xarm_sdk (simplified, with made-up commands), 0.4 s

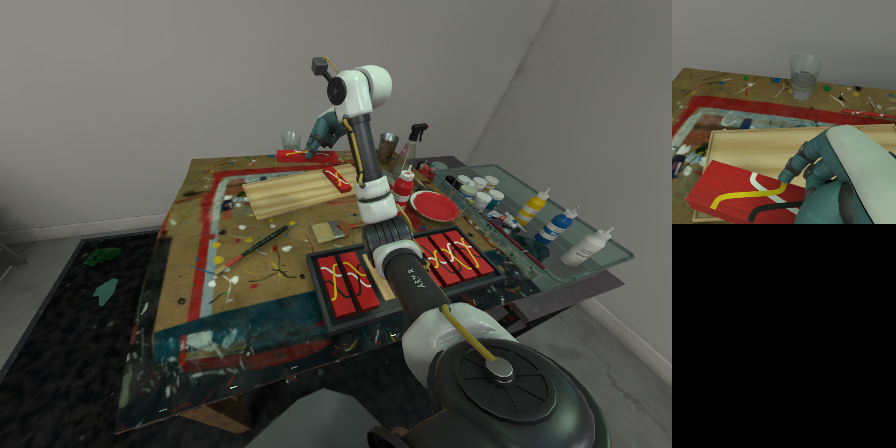R 603 -378 225, 13 53 -84, 85 -50 -18, 25, tips 15 19 124, 16 73 125, 6 45 63, -10 42 56, -22 42 51. Base. Head -39 37. Camera 128 -57 510, 52 -50 -69, -62 -78 10
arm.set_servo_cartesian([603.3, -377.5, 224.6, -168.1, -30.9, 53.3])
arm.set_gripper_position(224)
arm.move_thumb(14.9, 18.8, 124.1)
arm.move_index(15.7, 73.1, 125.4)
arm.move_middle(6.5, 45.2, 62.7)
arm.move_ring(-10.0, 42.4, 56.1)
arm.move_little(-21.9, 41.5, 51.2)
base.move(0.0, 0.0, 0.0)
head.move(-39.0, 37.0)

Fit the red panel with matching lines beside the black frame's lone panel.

arm.set_servo_cartesian([535.5, -332.5, 225.7, -179.0, -31.7, 74.6])
arm.set_gripper_position(91)
arm.move_thumb(16.1, 37.4, 120.1)
arm.move_index(17.0, 54.4, 120.2)
arm.move_middle(6.5, 45.3, 62.7)
arm.move_ring(-10.1, 42.6, 56.0)
arm.move_little(-21.6, 41.5, 51.1)
